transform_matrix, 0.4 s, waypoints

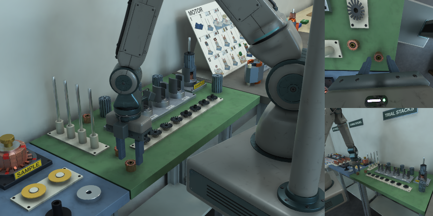R 374 221 820, 0 0 -100, -95 -32 0, 45. Camera -407 765 1407, 69 -58 -43, -65 -76 -1
matrix: 0.316 -0.949 0.001 0.374 -0.949 -0.316 -0.002 0.221 0.002 -0.001 -1.000 0.820; gripper: 0.045

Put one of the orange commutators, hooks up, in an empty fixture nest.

matrix: 0.307 -0.952 0.000 0.375 -0.952 -0.307 -0.003 0.220 0.002 0.001 -1.000 0.800
